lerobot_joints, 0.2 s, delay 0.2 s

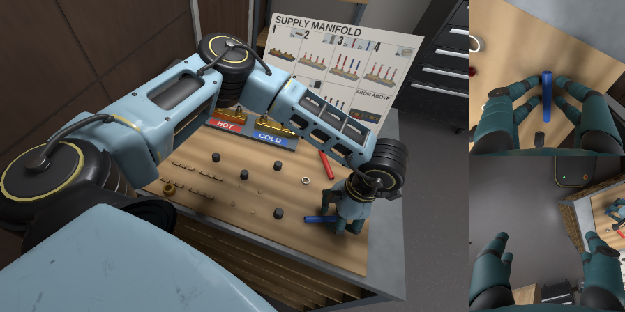R joints 149 54 -128 91 -58 103 120, 447 -321 360, 0 0 -100, 0 100 0, 112, tips 19 -66 131, 19 66 131, -19 66 131, -19 -66 131. L joints 89 20 -106 97 -94 74 -57, 429 23 32, 0 0 -100, -71 -71 0, 24, tips 19 20 131, 19 -20 131, -19 -20 131, -19 20 131. Torso joints 727. Base. Head 44 53. Camera 108 50 559, 43 42 -80, 69 -72 0
{"right_j1.pos": 149.3, "right_j2.pos": 53.9, "right_j3.pos": -128.1, "right_j4.pos": 91.3, "right_j5.pos": -58.4, "right_j6.pos": 102.7, "right_j7.pos": 119.6, "right_grip.pos": 100, "right_thumb_x.pos": 18.6, "right_thumb_y.pos": -65.9, "right_thumb_z.pos": 131.1, "right_index_x.pos": 18.6, "right_index_y.pos": 65.8, "right_index_z.pos": 131.2, "right_middle_x.pos": -18.6, "right_middle_y.pos": 65.8, "right_middle_z.pos": 131.2, "right_ring_x.pos": -18.6, "right_ring_y.pos": -65.8, "right_ring_z.pos": 131.2, "left_j1.pos": 88.7, "left_j2.pos": 19.6, "left_j3.pos": -106.3, "left_j4.pos": 96.9, "left_j5.pos": -93.5, "left_j6.pos": 73.7, "left_j7.pos": -56.9, "left_grip.pos": 21, "left_thumb_x.pos": 18.6, "left_thumb_y.pos": 20.0, "left_thumb_z.pos": 130.5, "left_index_x.pos": 18.6, "left_index_y.pos": -19.7, "left_index_z.pos": 130.6, "left_middle_x.pos": -18.6, "left_middle_y.pos": -19.9, "left_middle_z.pos": 131.0, "left_ring_x.pos": -18.6, "left_ring_y.pos": 19.9, "left_ring_z.pos": 131.0, "t1.pos": 726.6, "forward.pos": 0.0, "left.pos": 0.0, "turn_left.pos": 0.0, "pan.pos": 43.7, "tilt.pos": 52.8}

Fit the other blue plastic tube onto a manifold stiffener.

{"right_j1.pos": 149.3, "right_j2.pos": 53.9, "right_j3.pos": -128.1, "right_j4.pos": 91.3, "right_j5.pos": -58.4, "right_j6.pos": 102.7, "right_j7.pos": 119.6, "right_grip.pos": 100, "right_thumb_x.pos": 18.6, "right_thumb_y.pos": -65.8, "right_thumb_z.pos": 131.2, "right_index_x.pos": 18.6, "right_index_y.pos": 65.7, "right_index_z.pos": 131.2, "right_middle_x.pos": -18.6, "right_middle_y.pos": 65.7, "right_middle_z.pos": 131.2, "right_ring_x.pos": -18.6, "right_ring_y.pos": -65.7, "right_ring_z.pos": 131.2, "left_j1.pos": 88.3, "left_j2.pos": 19.4, "left_j3.pos": -106.6, "left_j4.pos": 96.5, "left_j5.pos": -94.0, "left_j6.pos": 73.2, "left_j7.pos": -56.9, "left_grip.pos": 21, "left_thumb_x.pos": 18.6, "left_thumb_y.pos": 19.2, "left_thumb_z.pos": 130.5, "left_index_x.pos": 18.6, "left_index_y.pos": -19.5, "left_index_z.pos": 130.6, "left_middle_x.pos": -18.6, "left_middle_y.pos": -19.5, "left_middle_z.pos": 130.9, "left_ring_x.pos": -18.6, "left_ring_y.pos": 19.5, "left_ring_z.pos": 130.9, "t1.pos": 726.6, "forward.pos": -0.1, "left.pos": 0.0, "turn_left.pos": 0.0, "pan.pos": 43.7, "tilt.pos": 52.8}
